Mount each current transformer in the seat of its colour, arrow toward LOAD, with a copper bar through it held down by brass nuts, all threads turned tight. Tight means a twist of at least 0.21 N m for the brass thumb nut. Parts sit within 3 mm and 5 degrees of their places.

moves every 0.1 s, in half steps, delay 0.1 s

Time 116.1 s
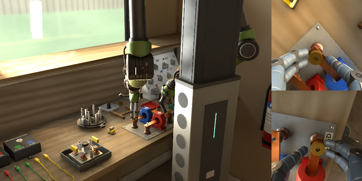C520 R544658604504600497587495451035t500473645i512525646m488525647e630564571 L495658590500600495506505600035t500527646i512475646m488475647e501566497

L500500500
hold
Rt500504500i500496500m500495500 Lt500494500i500504501m500505500
R500500500500502500500
Rt500504500m500495500 Lt500494500i500505500m500505500
Rt500504500i500496500m500495500 L500500500500502500500t500494500i500506500m500505500
R500498500500502500500t500504500i500496500m500495500 Lt500494500i500506500m500505500
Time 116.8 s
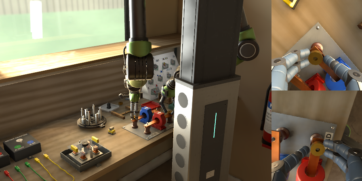C520 R544658604504600497587495451027t500477645i512521646m488521647e630564571 L495658590500600495506505600026t500521646i512478647m488479647e501566497

Rt500504500i500496500m500498500 Lt500498499i500502499m500502499
R500500500500510500500t500502500i500499500m500498499 L499500498500510500500t500487494i500510496m500511496
R502500499500530500500t500513495i500491497m500489496 L501500497500530500500t500476488i500519492m500519492
R502500499499556498500t500524489i500482493m500480492 L501500497498554501500t500470484i500524490m500524490
R502500499499582498500t500529485i500478491m500476490 L503500497498582501500i500522490
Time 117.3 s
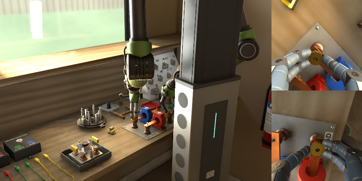C520 R544658604504600497584495446022t500480645i512519646m488519647e630564572 L495659590499600495511505599020t500518645i512481646m488481646e501566497

R503498501502600499500i500479491m500478490 L504498499500600500500
R503498501502618499500i500478490m500478490 L504498499501618497500i500521491
R503498501504632500500i500478491 L503498497501634497500t500472485
R504498500504644499500m500477490 L503498497501646497500
R504498500504650499500 L503498497501652497500
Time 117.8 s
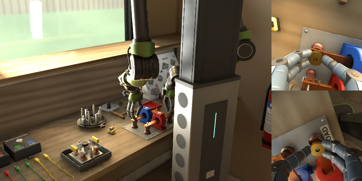C520 R544659604502600493534493406018t500482644i512518646m488517646e627566579 L495659589495600495569507572018t500518645i512482646m488481646e505567503

R504498500502652499500 L501498497501654497500
R504498499502654499500 L500498496501654497500
R504498499501654497500 L500498496499654498500
R504498499499652498500 L499498496497654499500
R503498497499652498500 L499498498497654499500
